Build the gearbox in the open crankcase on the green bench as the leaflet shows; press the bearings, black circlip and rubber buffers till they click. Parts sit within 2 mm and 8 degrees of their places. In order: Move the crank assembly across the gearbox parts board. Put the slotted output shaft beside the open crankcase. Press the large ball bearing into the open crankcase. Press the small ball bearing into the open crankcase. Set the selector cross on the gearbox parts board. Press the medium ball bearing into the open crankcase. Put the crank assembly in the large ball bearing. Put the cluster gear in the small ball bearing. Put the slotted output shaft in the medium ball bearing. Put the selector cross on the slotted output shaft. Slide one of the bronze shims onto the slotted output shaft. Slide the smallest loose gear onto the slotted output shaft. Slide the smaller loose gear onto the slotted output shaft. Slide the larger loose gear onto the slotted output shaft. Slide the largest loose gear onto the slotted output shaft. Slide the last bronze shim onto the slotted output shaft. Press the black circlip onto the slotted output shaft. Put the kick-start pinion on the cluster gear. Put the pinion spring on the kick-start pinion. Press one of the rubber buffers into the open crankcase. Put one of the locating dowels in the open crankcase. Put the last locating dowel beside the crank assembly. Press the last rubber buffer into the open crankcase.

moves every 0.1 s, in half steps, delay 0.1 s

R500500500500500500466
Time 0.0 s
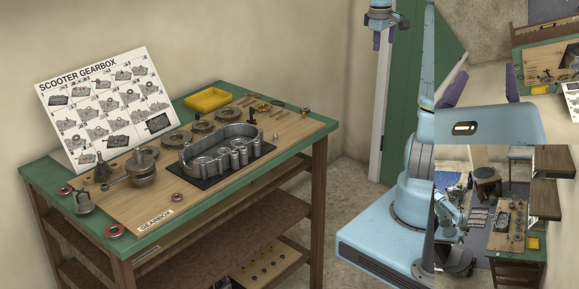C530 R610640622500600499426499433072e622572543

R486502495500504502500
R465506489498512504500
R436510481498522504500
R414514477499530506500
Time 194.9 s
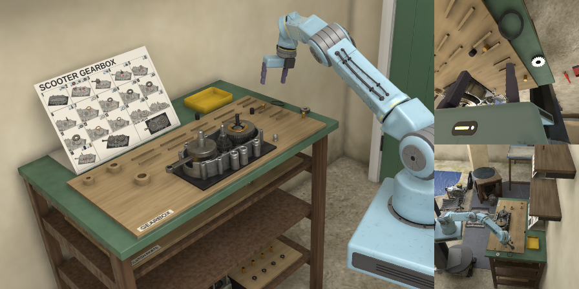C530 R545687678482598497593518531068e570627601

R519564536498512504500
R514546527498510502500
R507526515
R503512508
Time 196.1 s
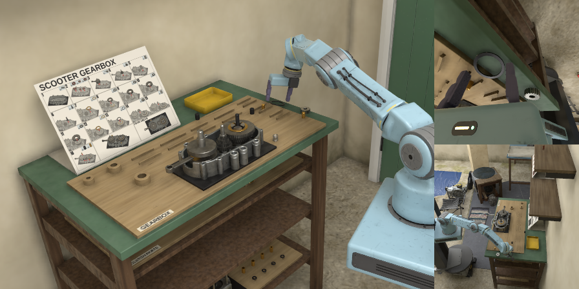C530 R549708687480598498596520520068e576647609

R496506498502500500478
R496506498
R496506498500500498500
hold
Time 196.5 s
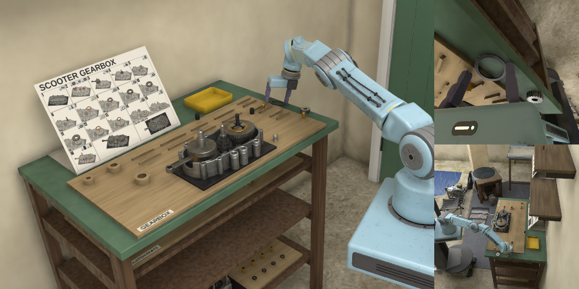C530 R547710687479598499596520520063e575647609

hold
hold
R502502500
R500486496
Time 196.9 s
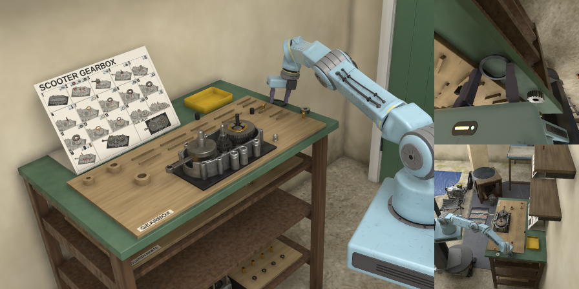C530 R547710687480598498596520520046e575647609

R495464490500496500500
R484436475504488500500
R477424462506482497500
R477432462504482498500
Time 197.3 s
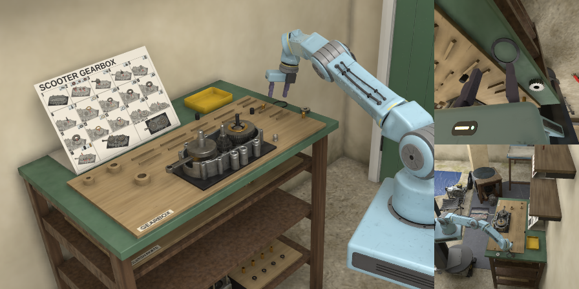C530 R545700683481598499595519526045e573639606

R490468481
hold
hold
hold
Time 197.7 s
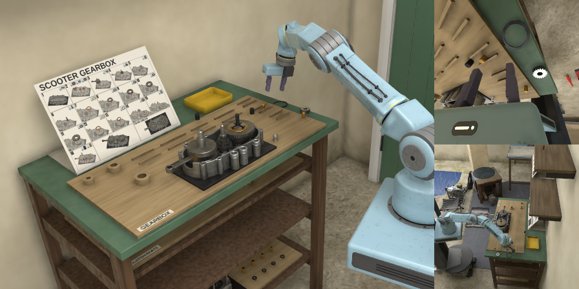C530 R543694679482598499593518532045e569630601

R500500500502492500522
R500502500504482500500
R502502500506472499500
R502502500506466499500
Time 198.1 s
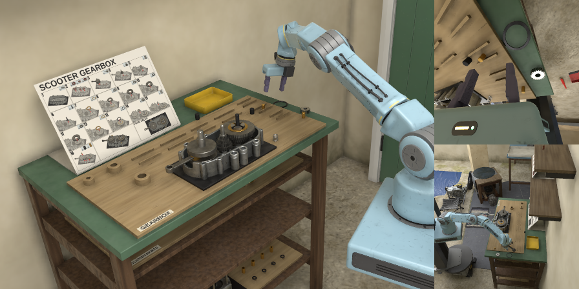C530 R543694679482598499590517541059e569630601

R502502500506464499500
R500502500506464497500
R502502500508464497500
R502504500508464499500
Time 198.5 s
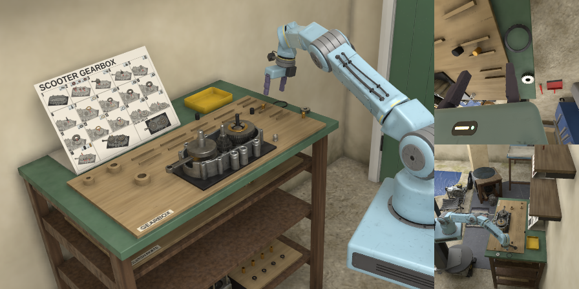C530 R543694679484599499575513565067e570630602

R502502500506464499500
R500502500506462499500
R500502500506464499500
R502502500506464497500
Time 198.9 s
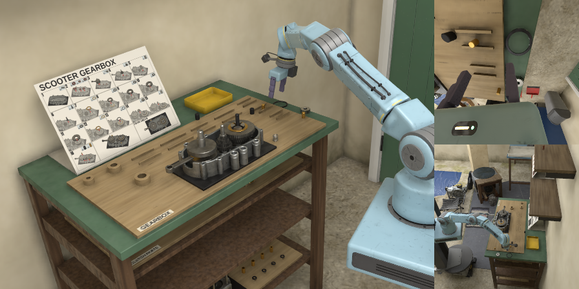C530 R543695679484599499554509584067e571629602

R502504500506464497500
R500504500506464499500
R502502500506462499500
R502502500506462499500
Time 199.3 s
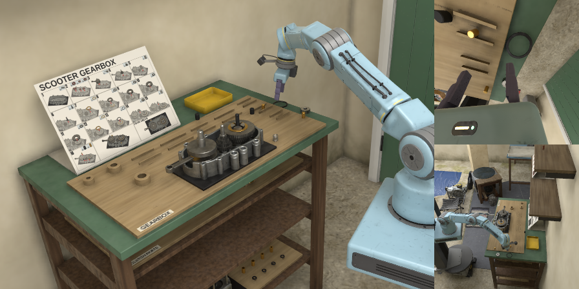C530 R544696679485599499528505596067e572629602

R502502498506464499500
R500504498506464497500
R500502500506464497500
R500504500504464500500
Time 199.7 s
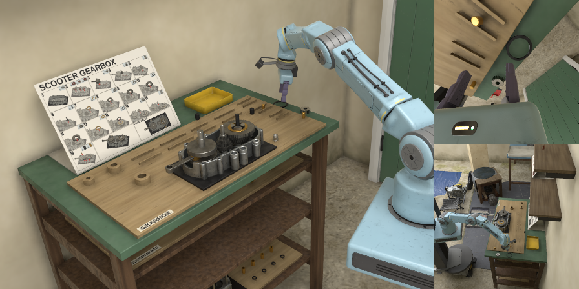C530 R544696679486599499499500600067e573628603

R502502500504464500500
R502502500506462497500
R502504500506464497500
R502504500504464500500
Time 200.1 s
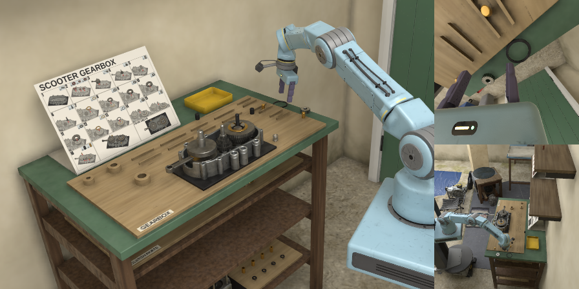C530 R544697679488599499471497596067e574628603

R502502500504464500500
R500502500506464497500
R500502498506462497500
R500504500504462500500
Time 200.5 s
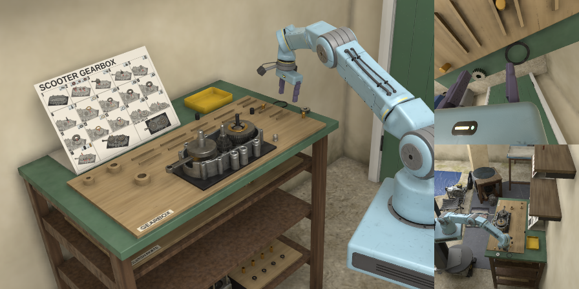C530 R544697679489599499445494584067e575628604

R502502500504464500500
R502504500506464497500
R502502500506462497500
R502502500504462498500
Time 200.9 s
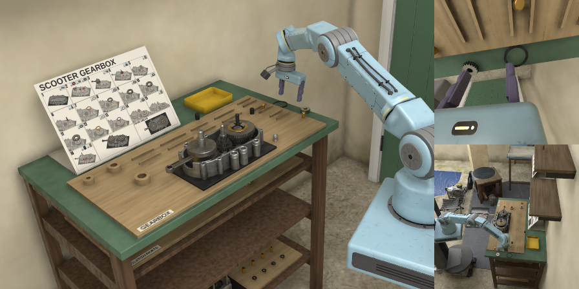C530 R545698679490599500424492564067e576628604

R502502500504464500500
R500502500504466500500
R500502500502478500500
hold
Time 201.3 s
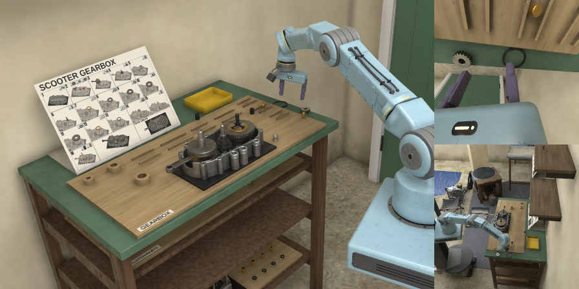C530 R545698679490600500410491542067e577628604

hold
hold
R500500500502484498500
R500502500504468498500
R500504500504464500500
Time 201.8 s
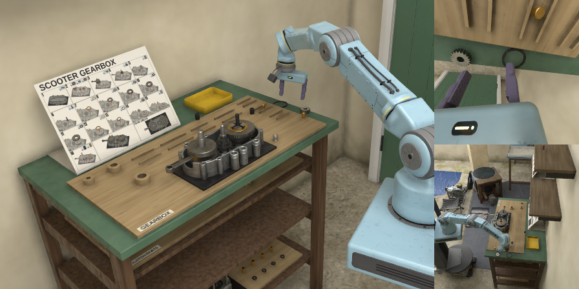C530 R545699679491600499407492536067e577628605

R502504500504464500500
R502502500504462498500
R502502500504462498500
R502502500504462498500
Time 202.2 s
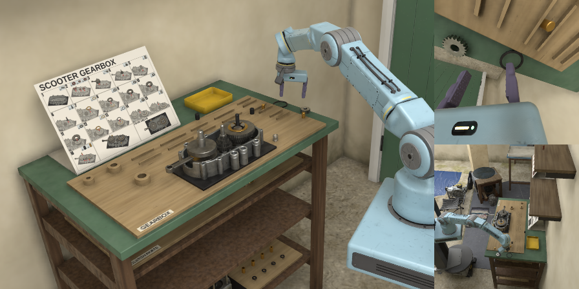C530 R545699679491600500401491512067e578629605

R502502498502464498500
R500502498502464500500
R500504500504464500500
R502502500504462498500
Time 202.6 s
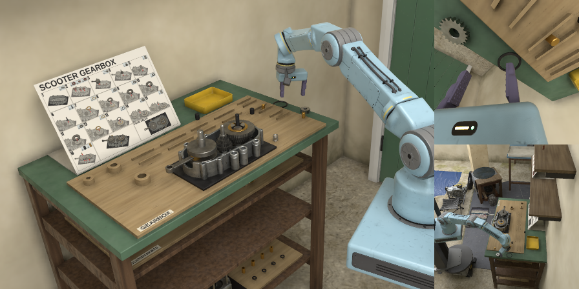C530 R546700679493600499402493479067e579629606

R502502500504462498500
R502504500502462498500
R502502500502464500500
R502502500502464500500
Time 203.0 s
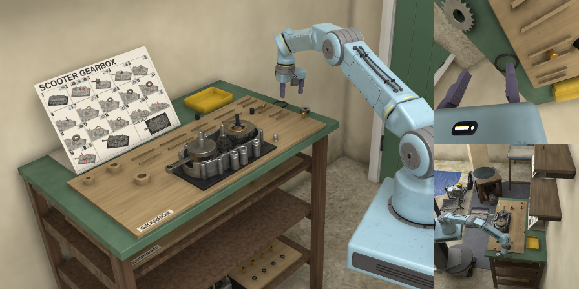C530 R546700678494600499412495452067e580629606

R500502500504464498500
R500504500504462498500
R500502500502462500500
R502502500502462498500
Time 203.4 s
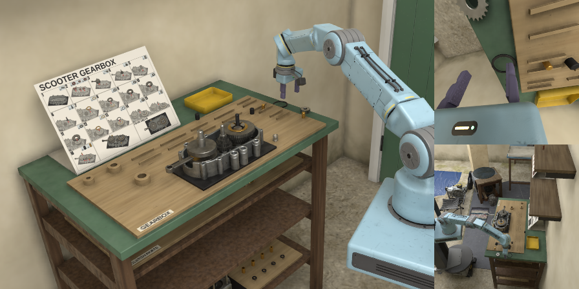C530 R546701678495600500429497429067e581629606

R502502500502464498500
R500502500502464500500
R502502500502462500500
R502504500502462498500
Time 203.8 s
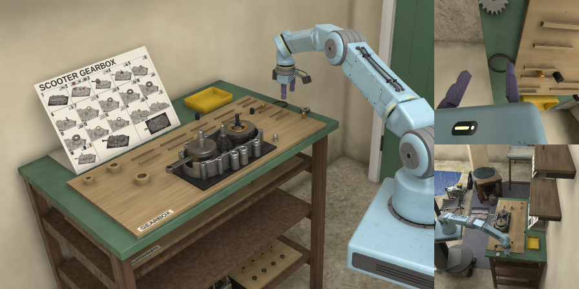C530 R546702678496600500453498412067e582630607

R502502500502462498500
R502502500502464498500
R502502500502464498500
R500504498502464498500
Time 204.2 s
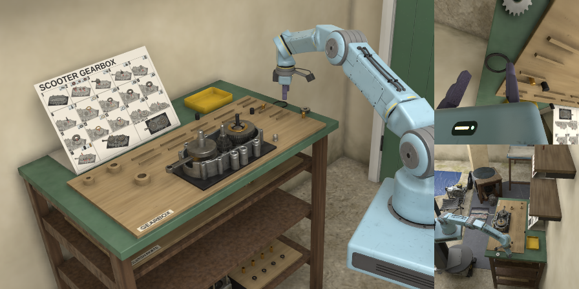C530 R547702678497600500477499403067e583630607

R500504500502464500500
R502502500500462500500
R502502500500462498500
R502504500502462498500
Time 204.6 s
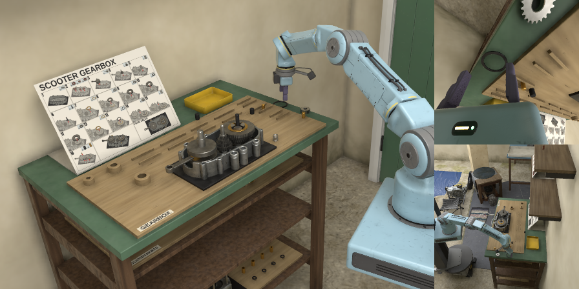C530 R547703678498600500509500400067e583631608

R502504500502464498500
R502502500500468498500
R500502500500472500500
R500502500500478500500
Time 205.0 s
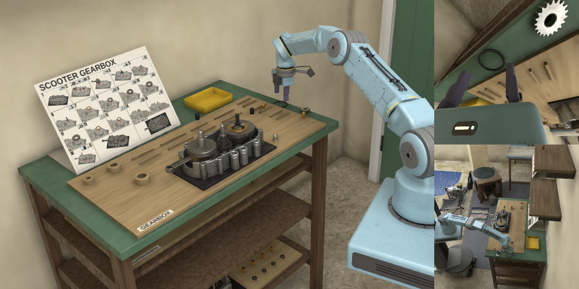C530 R547703678500600500535500406067e584631608

R500500500500486500500
hold
hold
R500520500502500498500
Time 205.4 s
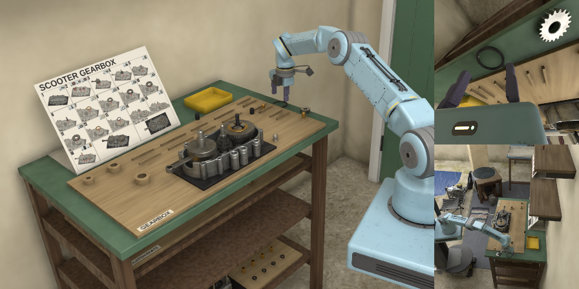C530 R547704678500600500546500411067e584631608

R500540500
R496542504
R495528510
R497516506
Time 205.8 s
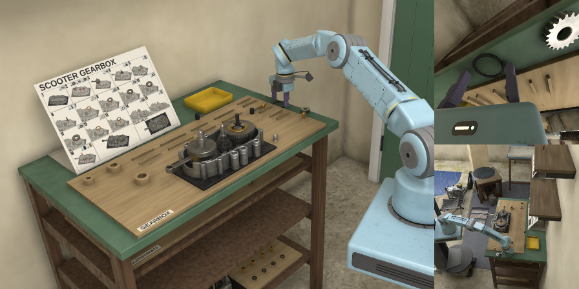C530 R547709678501600500546500411067e583635609

hold
hold
R500506502500500500478
hold
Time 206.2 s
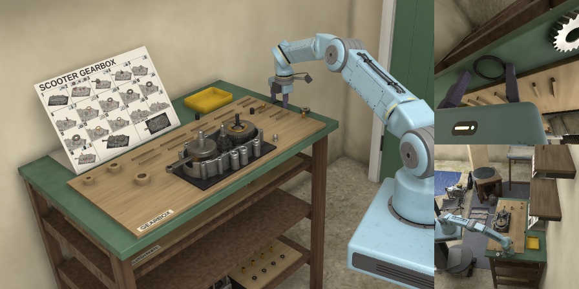C530 R547711679501600500546500411067e583637610

hold
hold
hold
hold
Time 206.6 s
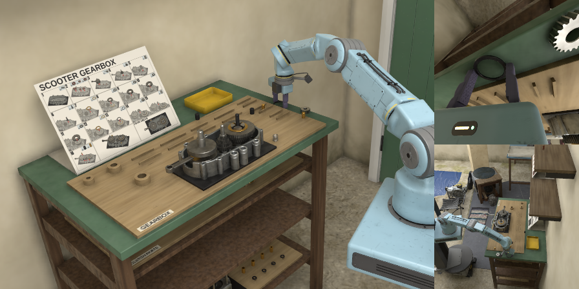C530 R546711679501600500546500411054e583637610

R500502502
R498484498
R495460492500498500500
R488430477500496500500e509446483
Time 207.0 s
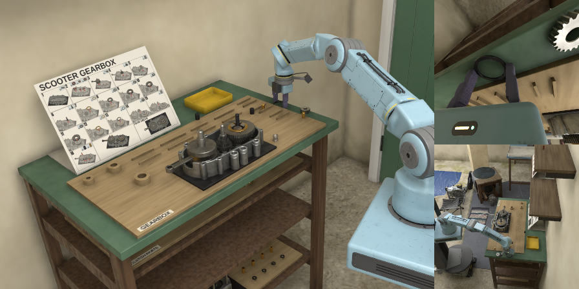C530 R546711679501600500546500411053e583636609

R483414461500496500500
R478404454500496500500
R476402450500494500500
R473406448498494500500
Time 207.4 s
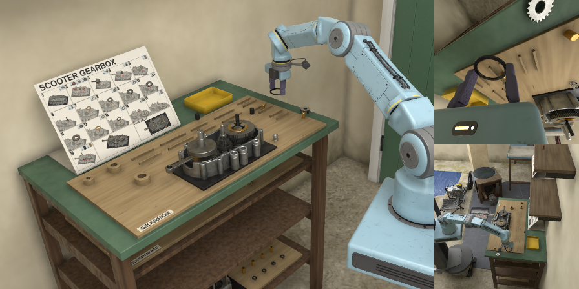C530 R543692672501600501549500413053e584621604

R471410440498494500500
R464424429500492500500
R459436417500492500500
R456454409500492498500
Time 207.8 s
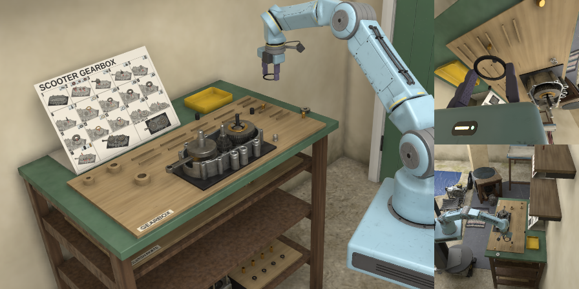C530 R536673659500600500553500415053e583605594

R452474404498490498500
R449488400498490500500
R451498402500492500500
R449506400500492500500
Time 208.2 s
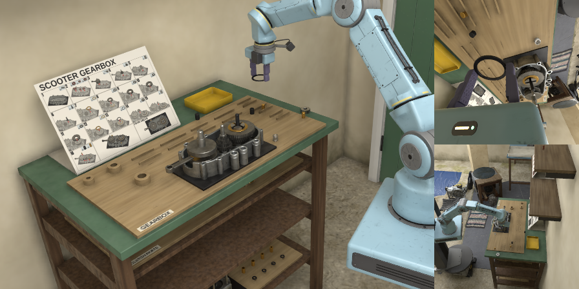C530 R527666641501600500558500419053e581594582

R449512398500492500500
R451518400500492500500
R451522402500490500500
R457524417498492500500e480496480
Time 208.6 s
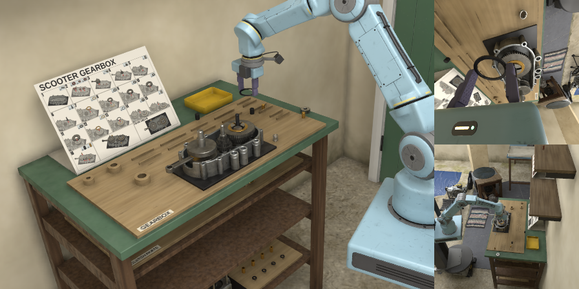C530 R516668619501600500563500422053e577588572

R466528433498494500500e483500487
R480540458e482508498
R488550477e483514508
R496548494
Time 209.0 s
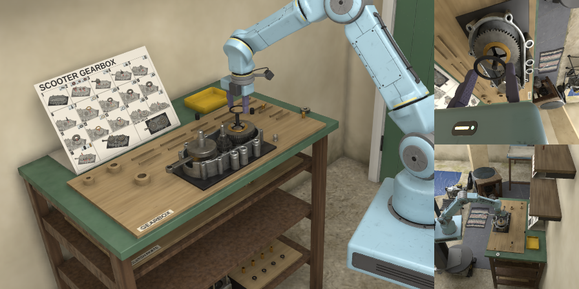C530 R507675601501600500567499426053e573587569

R500536500
R502520500
hold
hold
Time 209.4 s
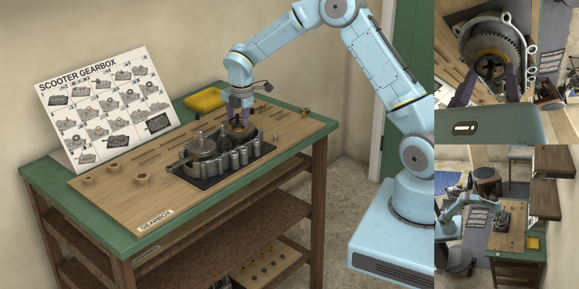C530 R507684600501600500567499426053e571590571

R498500500
R498504500502500500500
R498508500
R500512500
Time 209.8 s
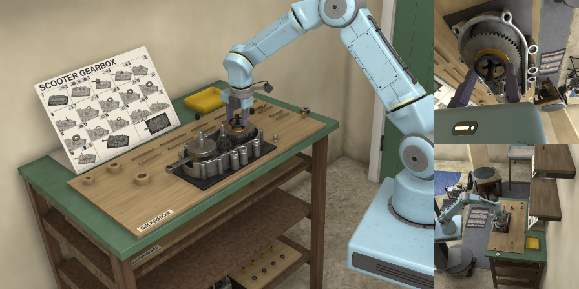C530 R507684600501600501567500426053e570590571

R500512500
R500512500
R500510500
R500512500
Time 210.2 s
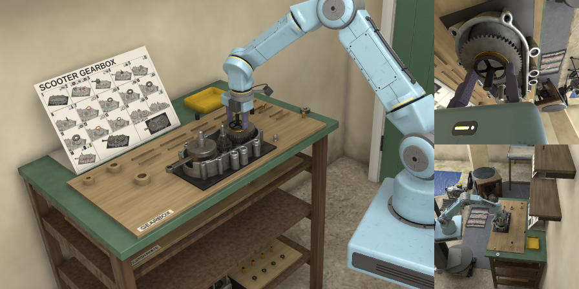C530 R507687600501600501567500426053e569591571

R500512500
R500510500
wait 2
R500504500
R500502500500498498515
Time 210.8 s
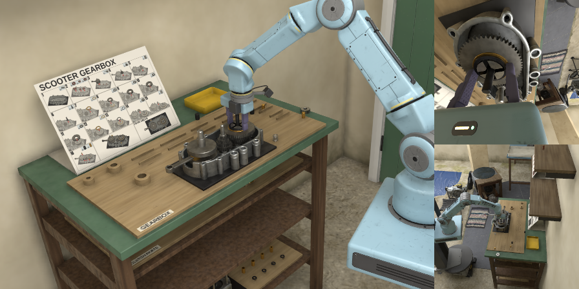C530 R507688600501600501567501426053e569592572

R500500500500498498507
hold
R500500500500500500500
hold
R502500500
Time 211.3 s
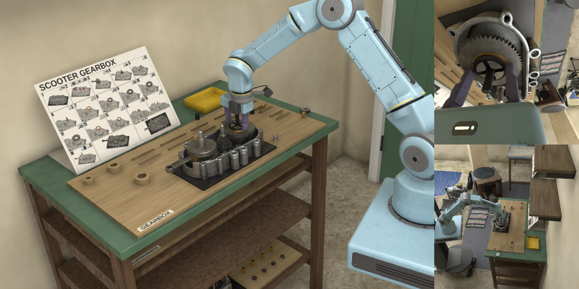C530 R507687600501600501568500426060e569592572

R502496498
R502478498
R500456498
R500444500
